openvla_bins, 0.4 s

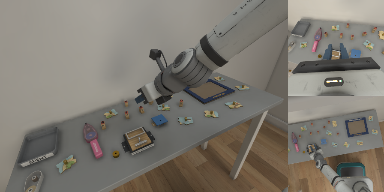R -7 7 502, -51 31 80, 72 -36 59, 24. Camera 465, -9 -84 -53

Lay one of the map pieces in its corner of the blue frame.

69 166 135 112 66 68 55
